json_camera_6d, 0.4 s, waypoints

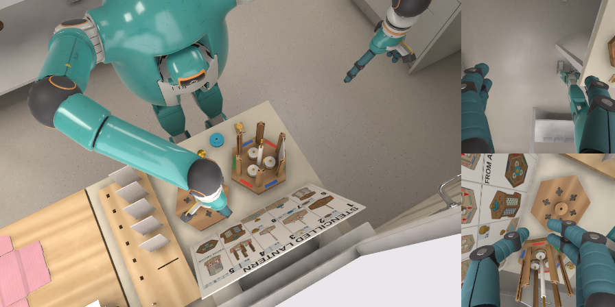R -46 130 857, 2 36 93, -78 -58 24, 24, tips 0 -21 145, 12 20 147, -12 20 147. L 385 -238 916, 3 36 93, -88 45 -14, 126, tips 0 75 145, 12 -74 147, -12 -74 147. Base. Camera 1885, -3 -36 -93
{"right": {"position": [-0.046, 0.130, 0.857], "rotation": [-0.625, 0.733, -0.266, -0.780, -0.578, 0.241], "gripper": 0.024, "thumb": [0.000, -0.021, 0.145], "index": [0.012, 0.020, 0.147], "middle": [-0.012, 0.020, 0.147]}, "left": {"position": [0.385, -0.238, 0.916], "rotation": [0.472, 0.817, -0.331, -0.881, 0.451, -0.145], "gripper": 0.126, "thumb": [0.000, 0.075, 0.145], "index": [0.012, -0.074, 0.147], "middle": [-0.012, -0.074, 0.147]}, "base": [0.000, 0.000, 0.000]}

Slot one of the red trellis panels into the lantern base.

{"right": {"position": [-0.183, 0.197, 0.842], "rotation": [-0.851, 0.499, -0.164, -0.523, -0.779, 0.345], "gripper": 0.024, "thumb": [0.000, -0.021, 0.145], "index": [0.012, 0.020, 0.147], "middle": [-0.012, 0.020, 0.147]}, "left": {"position": [0.386, -0.238, 0.916], "rotation": [0.473, 0.817, -0.330, -0.881, 0.451, -0.144], "gripper": 0.126, "thumb": [0.000, 0.075, 0.145], "index": [0.012, -0.074, 0.147], "middle": [-0.012, -0.074, 0.147]}, "base": [0.000, 0.000, 0.000]}
